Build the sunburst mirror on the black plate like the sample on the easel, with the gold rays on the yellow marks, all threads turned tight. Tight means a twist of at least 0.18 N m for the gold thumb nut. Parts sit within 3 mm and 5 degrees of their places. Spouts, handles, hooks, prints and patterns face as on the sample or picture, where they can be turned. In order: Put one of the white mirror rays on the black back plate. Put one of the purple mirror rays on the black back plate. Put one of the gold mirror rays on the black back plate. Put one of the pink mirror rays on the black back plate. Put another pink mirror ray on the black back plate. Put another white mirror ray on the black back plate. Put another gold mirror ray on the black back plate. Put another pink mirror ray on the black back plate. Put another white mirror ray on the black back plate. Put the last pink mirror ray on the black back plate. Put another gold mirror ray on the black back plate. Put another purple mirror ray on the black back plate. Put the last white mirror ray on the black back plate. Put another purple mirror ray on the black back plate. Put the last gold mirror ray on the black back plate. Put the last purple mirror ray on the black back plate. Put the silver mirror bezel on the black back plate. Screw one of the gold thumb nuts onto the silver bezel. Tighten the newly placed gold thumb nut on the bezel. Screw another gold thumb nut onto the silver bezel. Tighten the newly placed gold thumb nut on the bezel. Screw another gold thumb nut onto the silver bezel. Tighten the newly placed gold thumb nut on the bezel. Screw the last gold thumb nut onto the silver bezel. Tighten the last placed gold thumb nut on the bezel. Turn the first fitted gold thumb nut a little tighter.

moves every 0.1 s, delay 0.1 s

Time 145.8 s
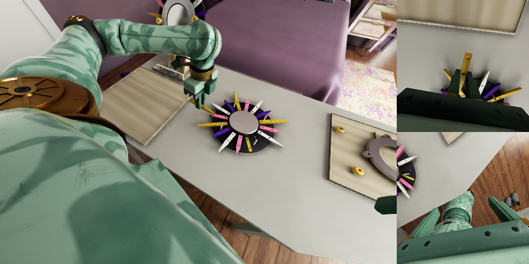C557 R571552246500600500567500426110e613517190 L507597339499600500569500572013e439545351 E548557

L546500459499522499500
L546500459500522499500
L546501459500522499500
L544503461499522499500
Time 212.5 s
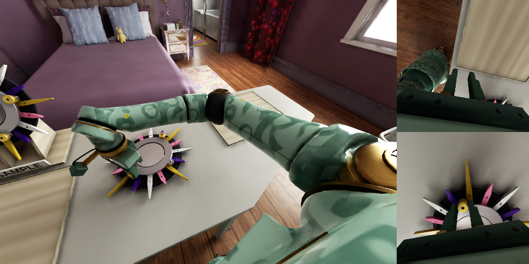C546 R446607308500600500422500563025e514557330 L405579243500600499463501593024e378541178 E463546

R499501499500558501500
R499501499500558501500
R499501499500553501500
R499501500500533501500
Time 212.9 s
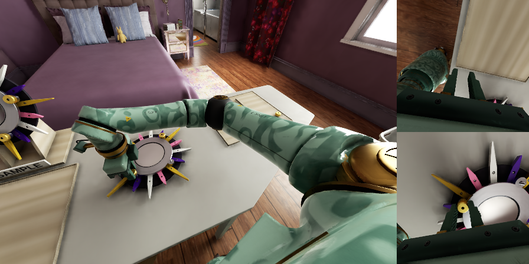C546 R446607308500600500497500600025e514563328 L405579243500600499463501593024e378541178 E463546

R499501500500512500500
hold
hold
R499501500500500501510
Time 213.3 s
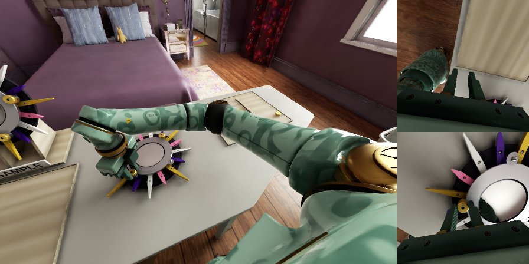C546 R446607308500600500517500599025e514564328 L405579243500600499463501593024e378541178 E463546

hold
hold
R501500499
R501499499500496500500
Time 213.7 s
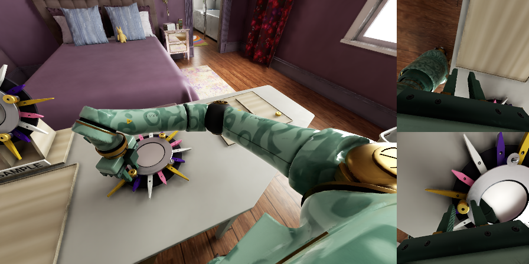C546 R446608308500600500517500599035e515564328 L405579243500600499463501593024e378541178 E463546

R501499500500475500500
R500499500501453500500
R500499500501443500500
R501498499500441499500
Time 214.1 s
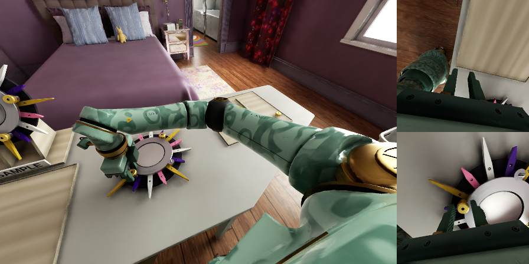C546 R446608308500600500469499595035e515559329 L405579243500600499463501593024e378541178 E463546

R501498499500441499500
R500499500500441500500
R500499500500441500500
R501499500500441500500
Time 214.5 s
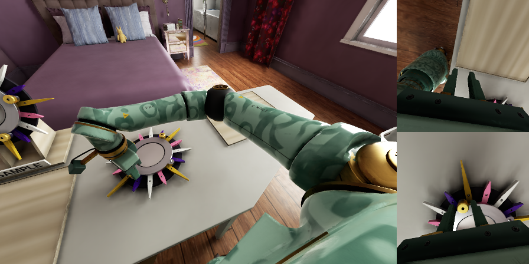C546 R446607308500600500406500535035e514552331 L405579243500600499463501593024e378541178 E463546

R501498500500441500500
R501498499500441500500
R501499499500441500500
R500499500500441500500
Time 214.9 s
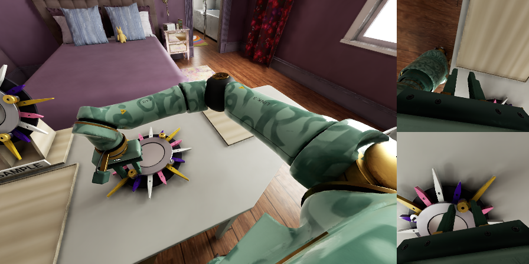C546 R446607308500600500414500449035e514545332 L405579243500600499463501593024e378541178 E463546

R500499500500441500500
R501499500500441500500e498491500
R501499499500441500500
R500499500500441500500
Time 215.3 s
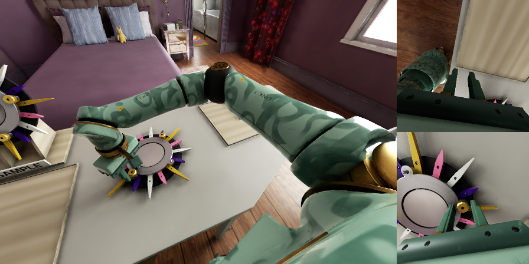C546 R446607308500600500486500401035e513540332 L405579243500600499463501593024e378541178 E463546

R500500500500441500500
R501499499500441500500
R501499499500441500500
R500499500500441500500
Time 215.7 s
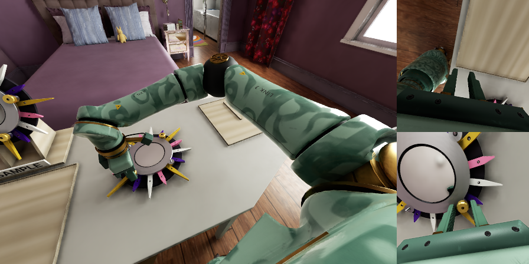C546 R446606308500600500569500428035e512535331 L405579243500600499463501593024e378541178 E463546

R500500500500441500500
R501500500500441500500
R501499500500441500500
R500499499500441500500
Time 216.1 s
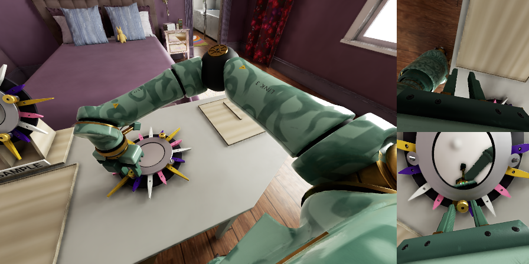C546 R446607308499600500600501509035e512531330 L405579243500600499463501593024e378541178 E463546

R500499499500441500500
R501500500500441500500
R501500500500441500500
R500499500501445500481
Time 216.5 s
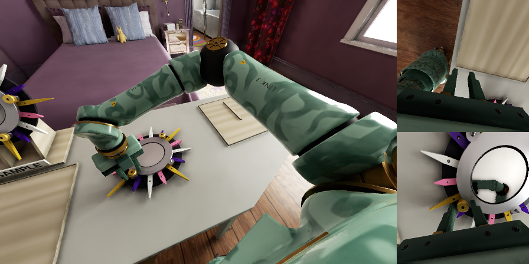C546 R446607308499600500556501583035e511528330 L405579243500600499463501593024e378541178 E463546

R500499500501466500500
R501499499500488499500
hold
R500499500500500500500
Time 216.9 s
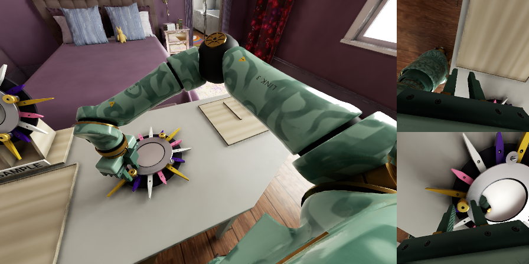C546 R446606308500600500517500599035e510526329 L405579243500600499463501593024e378541178 E463546

hold
hold
hold
R500500500500504500500
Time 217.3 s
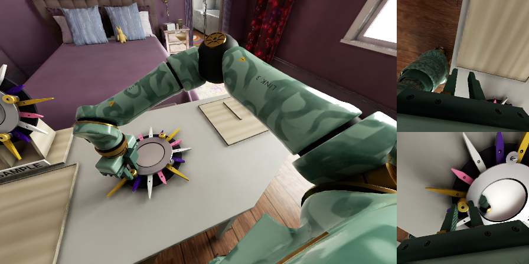C546 R446606308500600500517500599025e510526329 L405579243500600499463501593024e378541178 E463546

R500500500500525500500
R500500500500547501500e503508503
R500500500500557501500
R500500500500559500500
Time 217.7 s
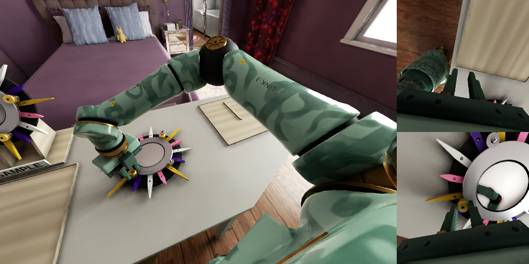C546 R446607308500600500569500573025e511529330 L405579243500600499463501593024e378541178 E463546

R500500500500559500500
R500500500501559500500
R500500500501559500500
R501500500501560500500
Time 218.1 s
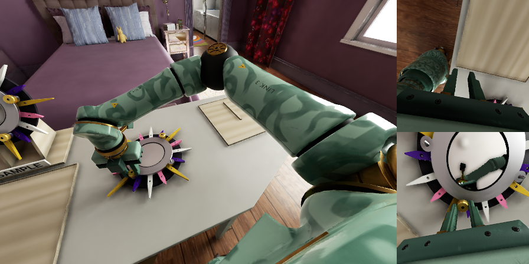C546 R446607308500600500600500492025e511532331 L405579243500600499463501593024e378541178 E463546

R501500500501560500500
R501500500501559500500e502512502
R501500500500559500500
R501500500500559500500
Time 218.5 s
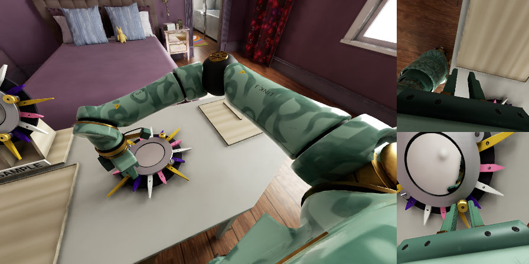C546 R446607308500600500555500417025e513537332 L405579243500600499463501593024e378541178 E463546

R501500500500559500500
R501500499500559500500
R501500499500559500500
R501500499500559500500
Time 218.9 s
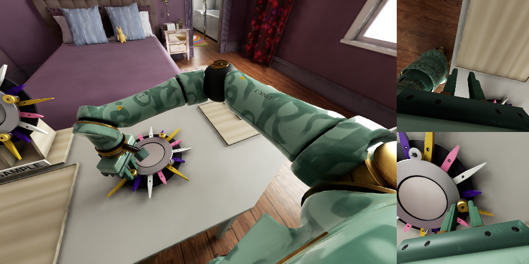C546 R446607308500600500470500405025e513541332 L405579243500600499463501593024e378541178 E463546

R501500499500559500500
R501500499500559500500
R501500499500559500500
R501500498500559500500
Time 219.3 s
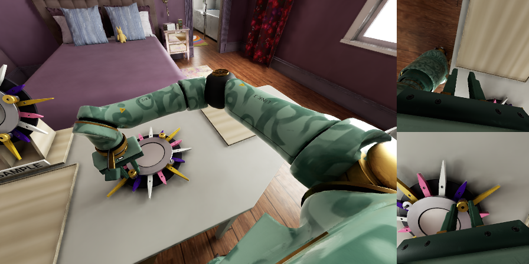C546 R446607308500600500407500464025e514546332 L405579243500600499463501593024e378541178 E463546

R500500498500559500500
R500500498500559500500e501518497
R500499498500559500500
R500499498500559500500
